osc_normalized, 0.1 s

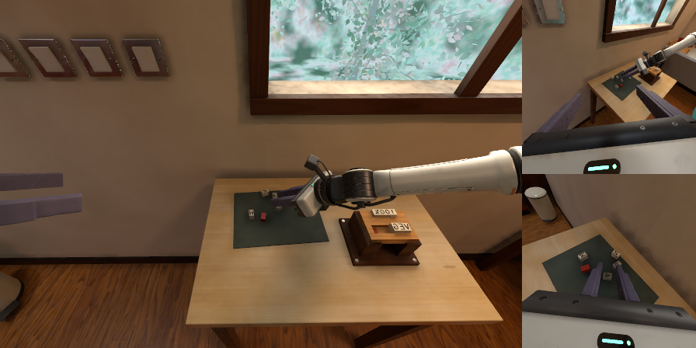R 549 -77 857, 48 53 -70, 74 -68 0, 31. L 376 293 1108, 56 -65 -51, -61 -74 28, 128. Base. Camera 152 -4 1348, 72 -3 -70, -4 -100 0

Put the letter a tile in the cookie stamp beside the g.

[0.000, 0.000, -0.004, -0.002, 0.000, 0.008, 0.52, 0.000, 0.000, 0.000, 0.000, 0.000, 0.000, -1.00, 0.000, 0.000, 0.000]
